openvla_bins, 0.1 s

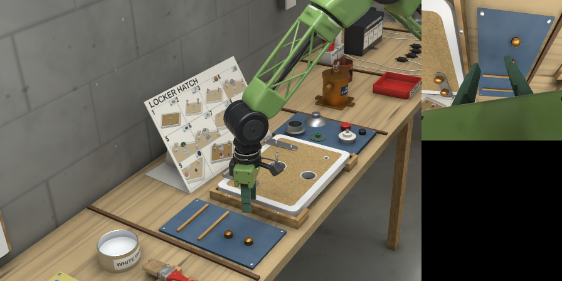R 101 166 1534, 7 87 49, -27 48 -83, 50. Base. Camera 979, -7 -87 -48

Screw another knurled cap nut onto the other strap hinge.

127 132 121 126 103 114 122 128 128 128
